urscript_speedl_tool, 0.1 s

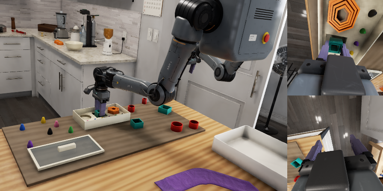R 349 424 1754, -9 98 19, 79 -5 61, 94. L -171 561 1235, 0 100 0, 61 0 -80, 39. Base. Camera 608, 4 34 94, 99 -11 0

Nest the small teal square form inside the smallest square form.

speedl(in_tool([0.000, 0.000, 0.000, 0.00, 0.00, 0.00]), a=5) # right
rq_move(0) # right
speedl(in_tool([0.000, 0.000, 0.000, 0.00, 0.00, 0.00]), a=5) # left
rq_move(86) # left
set_base([0.000, 0.000, 0.00])
